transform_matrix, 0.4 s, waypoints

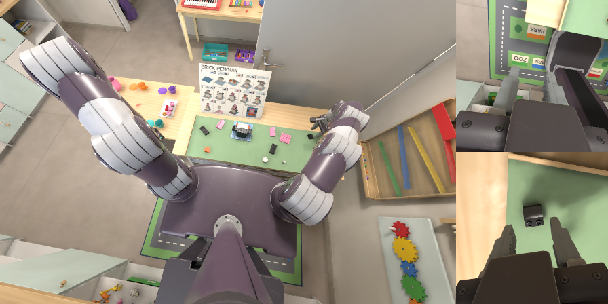R 530 -448 73, 0 1 -100, -94 -34 0, 50. L 232 388 209, 0 0 -100, 0 -100 0, 36. Base. Camera -2 9 898, 36 6 -93, 16 -99 0
right matrix: 0.337 -0.941 0.002 0.530 -0.941 -0.337 0.006 -0.448 -0.005 -0.004 -1.000 0.073; gripper: 0.050
left matrix: 1.000 -0.005 -0.004 0.232 -0.005 -1.000 -0.002 0.388 -0.004 0.002 -1.000 0.209; gripper: 0.036
base: 0.000 0.000 0.000

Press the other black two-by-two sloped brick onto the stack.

right matrix: 0.324 -0.946 -0.002 0.529 -0.946 -0.324 0.007 -0.449 -0.008 0.000 -1.000 0.028
left matrix: 1.000 -0.005 -0.004 0.232 -0.005 -1.000 -0.004 0.388 -0.004 0.004 -1.000 0.209
